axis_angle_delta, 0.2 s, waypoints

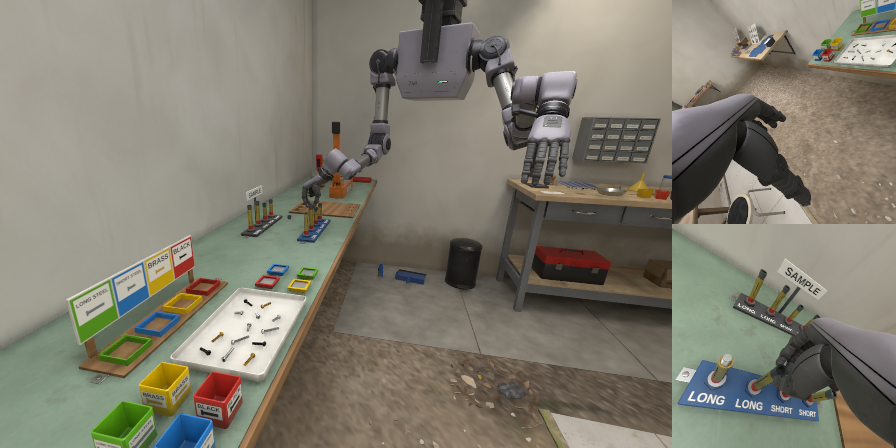R 394 -356 119, 1 1 -100, 7 -100 -1, 10, tips 14 35 124, 22 62 125, 5 58 124, -12 43 56, -28 40 51. L 592 425 353, 0 0 -100, -100 0 0, 96, tips 15 12 123, 26 -105 124, 5 -106 125, -16 -106 122, -40 -102 103. Base. Camera 1463 430 464, -81 -50 -31, -53 85 2

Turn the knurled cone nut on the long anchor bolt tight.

right position: 0.0 0.1 0.0; rotation: 0.00 0.02 -1.00 29.5; gripper: 0.0; thumb: 0.3 1.3 -0.4; index: -0.1 -0.9 -0.3; middle: 0.0 -0.3 -0.1; ring: 0.0 0.0 0.0; little: 0.0 0.0 0.0
left position: 0.0 0.0 0.0; rotation: -0.73 0.66 -0.17 0.1; thumb: 0.0 0.0 0.0
